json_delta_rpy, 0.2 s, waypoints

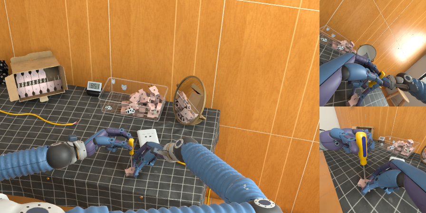R 676 -294 628, -31 56 -77, 88 47 -1, 15, tips 17 19 145, 15 61 142, 7 37 67, -9 32 59. L 670 -273 746, -3 -100 0, -100 3 -3, 13, tips 16 -27 145, 24 -55 142, 7 -55 142, -9 -29 61. Camera -521 -616 1936, 76 15 -64, 22 -97 3

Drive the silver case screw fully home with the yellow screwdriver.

{"right": {"position": {"x": 0.0, "y": 0.1, "z": -0.5}, "grip": 0.00, "thumb": {"thumb_x": -1.9, "thumb_y": 9.3, "thumb_z": 0.2}, "index": {"index_x": 0.7, "index_y": -9.6, "index_z": -3.2}, "middle": {"middle_x": 0.3, "middle_y": -0.5, "middle_z": -0.9}, "ring": {"ring_x": 0.0, "ring_y": 0.3, "ring_z": -0.1}}, "left": {"position": {"x": 0.3, "y": 0.7, "z": -2.3}, "rotation": {"roll": 0.8, "pitch": 0.0, "yaw": -5.5}, "grip": 0.00, "thumb": {"thumb_x": 2.0, "thumb_y": -29.8, "thumb_z": -3.4}, "index": {"index_x": -2.8, "index_y": 15.2, "index_z": -6.2}, "middle": {"middle_x": -1.9, "middle_y": 13.9, "middle_z": -7.3}, "ring": {"ring_x": 0.0, "ring_y": -0.4, "ring_z": -0.2}}}
